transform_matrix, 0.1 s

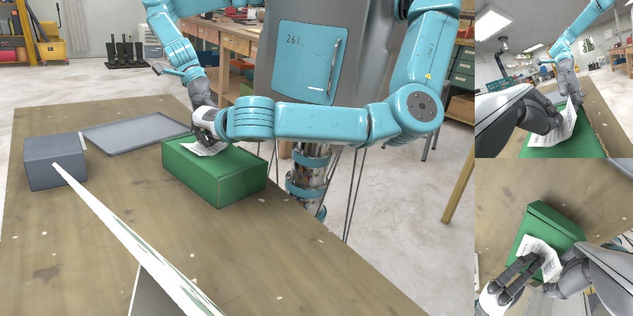R 388 -46 122, 24 97 -5, -20 0 -98, 12, tips 15 29 125, 14 69 126, 6 43 74. L 423 -36 91, -39 -40 -83, -19 92 -35, 0, tips 13 -45 123, 21 -50 125, 4 -48 123. Base. Camera 898 458 404, -67 -58 -46, -68 73 6
right matrix: 0.948 -0.205 0.243 0.388 -0.249 -0.003 0.969 -0.046 -0.198 -0.979 -0.054 0.122; gripper: 0.012; thumb: 0.015 0.029 0.125; index: 0.014 0.069 0.126; middle: 0.006 0.043 0.074
left matrix: -0.900 -0.191 -0.393 0.423 -0.020 0.917 -0.399 -0.036 0.436 -0.351 -0.829 0.091; gripper: 0.000; thumb: 0.013 -0.045 0.123; index: 0.021 -0.050 0.125; middle: 0.004 -0.048 0.123
base: 0.000 0.000 0.000

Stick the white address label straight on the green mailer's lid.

right matrix: 0.948 -0.206 0.242 0.382 -0.247 -0.002 0.969 -0.045 -0.199 -0.979 -0.052 0.124; gripper: 0.008; thumb: 0.015 0.030 0.125; index: 0.015 0.061 0.125
left matrix: -0.897 -0.192 -0.397 0.422 -0.024 0.920 -0.391 -0.035 0.440 -0.341 -0.830 0.082; thumb: 0.018 -0.067 0.112; index: 0.019 -0.032 0.116; middle: 0.005 -0.042 0.120
